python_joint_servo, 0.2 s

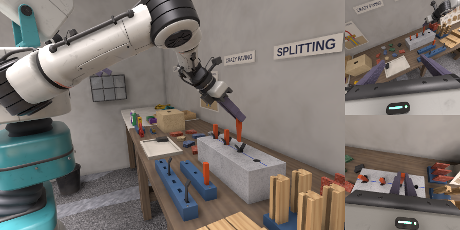R joints 116 40 -121 98 -118 62 84, 654 -264 240, 67 -19 -71, -28 -96 0, 13. L joints 29 78 33 138 -70 89 22, 348 256 433, 69 -42 -59, -55 -83 -5, 128. Torso joints 372. Base. Camera 71 -738 399, 53 83 -19, 83 -55 -7
right.servo_j([2.025, 0.690, -2.109, 1.702, -2.056, 1.091, 1.470])
right.gripper.move(0.013)
left.servo_j([0.514, 1.370, 0.578, 2.414, -1.225, 1.549, 0.391])
left.gripper.move(0.128)
torso.move(0.372)
base.move(0.000, 0.000, 0.000)

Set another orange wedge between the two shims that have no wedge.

right.servo_j([1.985, 0.687, -2.117, 1.696, -2.100, 1.070, 1.499])
right.gripper.move(0.008)
left.servo_j([0.514, 1.369, 0.579, 2.414, -1.225, 1.550, 0.391])
